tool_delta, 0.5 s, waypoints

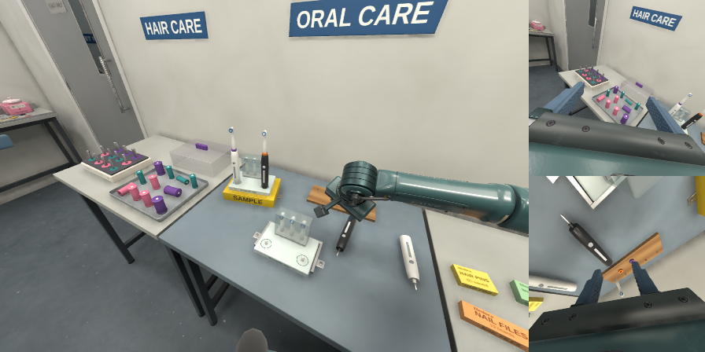R 234 398 408, 22 85 48, -64 -24 73, 52. L -484 130 271, -16 19 97, 98 -4 18, 110. Base. Head -3 34. Camera 522, 0 57 82, 100 0 0

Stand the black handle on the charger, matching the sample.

R490468547507481463500 L500500500 B500500500
